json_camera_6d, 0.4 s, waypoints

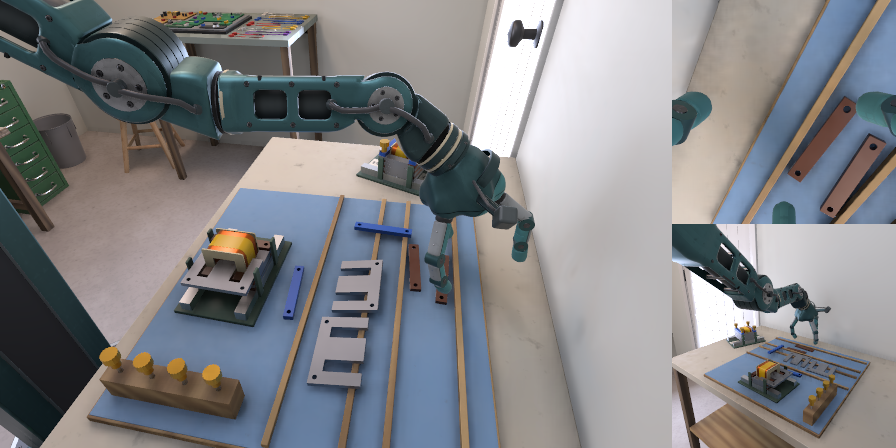R 183 41 538, 28 78 56, -93 7 37, 107, tips 0 -62 152, 53 31 152, -54 31 152. Base. Camera 455, -3 -77 -64
{"arm": {"position": [0.183, 0.041, 0.538], "rotation": [-0.249, 0.625, -0.740, -0.926, 0.070, 0.371], "gripper": 0.107, "thumb": [0.000, -0.062, 0.152], "index": [0.053, 0.031, 0.152], "middle": [-0.054, 0.031, 0.152]}, "base": [0.000, 0.000, 0.000]}

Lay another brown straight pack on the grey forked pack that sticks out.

{"arm": {"position": [0.185, 0.061, 0.554], "rotation": [-0.249, 0.625, -0.740, -0.926, 0.070, 0.371], "gripper": 0.107, "thumb": [0.000, -0.061, 0.152], "index": [0.053, 0.031, 0.152], "middle": [-0.054, 0.031, 0.152]}, "base": [0.000, 0.000, 0.000]}
